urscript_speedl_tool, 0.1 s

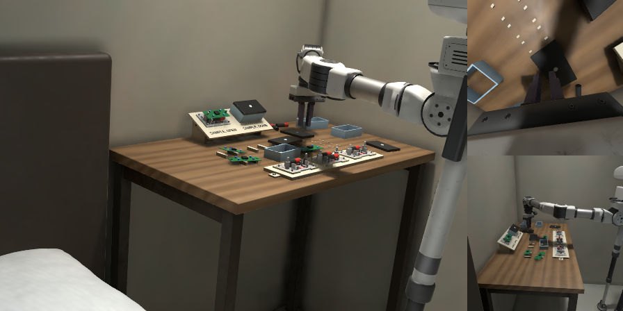R 273 436 2058, 1 100 -1, -94 1 -35, 17. Base. Camera 480, 2 27 96, 100 -9 0

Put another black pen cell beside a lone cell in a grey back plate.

speedl(in_tool([0.000, 0.000, 0.000, 0.00, 0.00, 0.00]), a=5)
rq_move(216)
set_base([0.221, 0.064, 0.00])
